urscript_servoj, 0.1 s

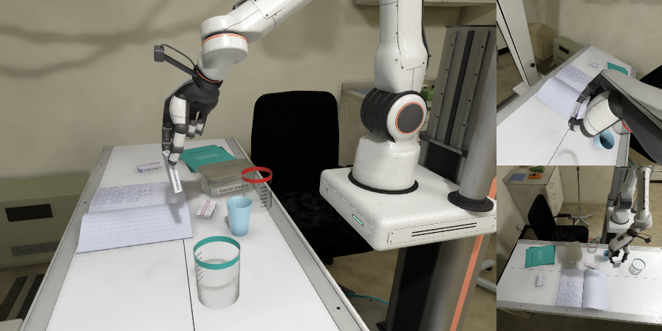R joints -3 1 122 -59 53 103, 588 -75 267, 28 13 -95, 20 -98 -8, 25, tips 21 33 177, 22 98 178, 9 62 102, -14 57 90, -31 56 82. Torso joints 510. Camera 591 715 540, -22 -90 -37, -97 24 0
servoj([-0.0456, 0.0100, 2.1341, -1.0261, 0.9165, 1.8021])
rq_move(208)
set_thumb([0.021, 0.033, 0.177])
set_index([0.022, 0.098, 0.178])
set_middle([0.009, 0.062, 0.102])
set_ring([-0.014, 0.057, 0.090])
set_little([-0.031, 0.056, 0.082])
set_torso([0.510])

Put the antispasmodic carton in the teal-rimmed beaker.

servoj([-0.1827, -0.0289, 2.1791, -1.0720, 1.0038, 1.9105])
rq_move(212)
set_thumb([0.021, 0.035, 0.177])
set_index([0.022, 0.096, 0.178])
set_ring([-0.014, 0.058, 0.090])
set_little([-0.030, 0.056, 0.082])
